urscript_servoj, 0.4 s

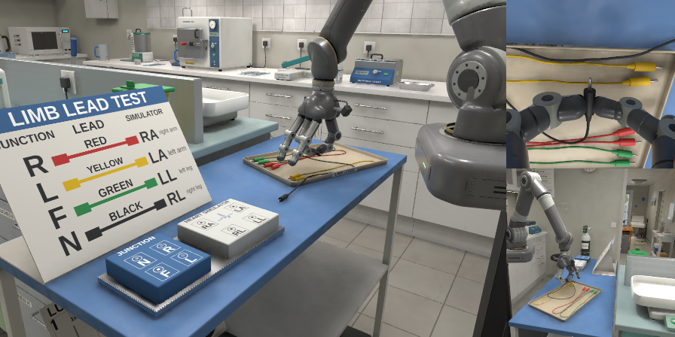R joints 50 24 9 125 -10 37 -97, 392 -276 64, 4 4 -100, 68 73 5, 5, tips 0 -17 157, 30 108 171, 0 12 160, -30 98 175. Torso joints 790. Base. Camera 298 857 409, 22 -92 -33, -97 -24 1
servoj([0.8708, 0.4163, 0.1581, 2.1779, -0.1804, 0.6372, -1.7008])
rq_move(246)
set_thumb([0.000, -0.017, 0.157])
set_index([0.030, 0.108, 0.171])
set_middle([0.000, 0.012, 0.160])
set_ring([-0.030, 0.098, 0.175])
set_torso([0.790])
set_base([0.000, 0.000, 0.0000])

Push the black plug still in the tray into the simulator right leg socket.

servoj([0.8405, 0.3003, 0.3031, 2.3584, -0.0391, 0.5622, -1.7083])
rq_move(255)
set_thumb([0.000, -0.012, 0.155])
set_middle([0.000, 0.006, 0.156])
set_ring([-0.030, 0.095, 0.177])
set_base([0.000, 0.000, 0.0001])
